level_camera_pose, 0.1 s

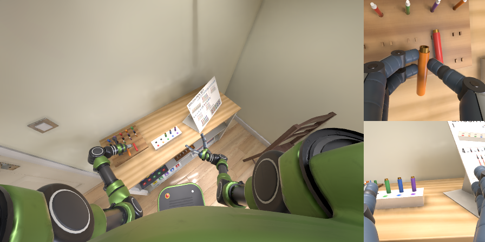R 97 832 362, -58 -26 77, 80 0 60, 126, tips 0 -75 146, 12 74 147, -12 74 147. L -397 847 311, 0 92 38, 91 -15 38, 9, tips 0 12 144, 12 -15 146, -12 -14 146. Base. Camera 940, 0 84 54, 100 0 0
R524708340442474577580500560126t500500500i500500500m500500500 L401712328500592538591485538009t500500500i500500500m500500500 B500500500

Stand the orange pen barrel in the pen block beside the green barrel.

L412710332504578562596479520000t500488495i500512495m500514495
